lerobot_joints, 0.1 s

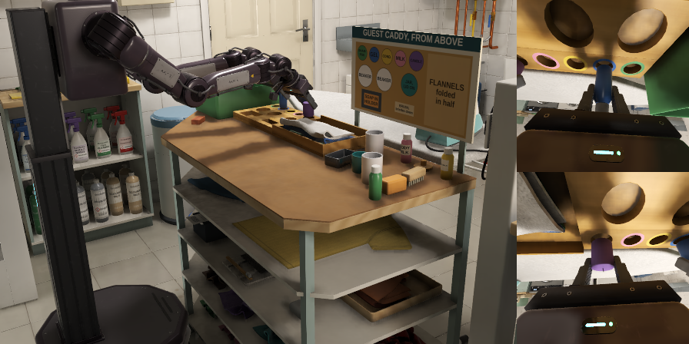R joints 48 -14 -5 50 14 -57 -12, 788 -63 78, 64 10 -76, -16 99 0, 39. L joints 46 -6 -14 55 10 -62 6, 785 112 83, 64 1 -77, -2 100 0, 30. Torso joints 751. Base. Camera -265 -1698 528, 43 84 -34, 88 -47 -4
{"right_j1.pos": 47.5, "right_j2.pos": -14.3, "right_j3.pos": -4.8, "right_j4.pos": 49.5, "right_j5.pos": 13.8, "right_j6.pos": -56.7, "right_j7.pos": -11.9, "right_grip.pos": 36, "left_j1.pos": 46.1, "left_j2.pos": -6.1, "left_j3.pos": -14.1, "left_j4.pos": 54.6, "left_j5.pos": 10.3, "left_j6.pos": -61.7, "left_j7.pos": 6.4, "left_grip.pos": 27, "t1.pos": 751.0, "forward.pos": 0.0, "left.pos": 0.0, "turn_left.pos": 0.0}

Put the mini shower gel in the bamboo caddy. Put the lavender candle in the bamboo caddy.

{"right_j1.pos": 47.4, "right_j2.pos": -14.2, "right_j3.pos": -4.5, "right_j4.pos": 49.1, "right_j5.pos": 13.6, "right_j6.pos": -56.1, "right_j7.pos": -11.9, "right_grip.pos": 33, "left_j1.pos": 45.7, "left_j2.pos": -6.0, "left_j3.pos": -14.2, "left_j4.pos": 54.5, "left_j5.pos": 10.3, "left_j6.pos": -61.2, "left_j7.pos": 6.5, "left_grip.pos": 25, "t1.pos": 751.0, "forward.pos": 0.1, "left.pos": -0.1, "turn_left.pos": 0.0}
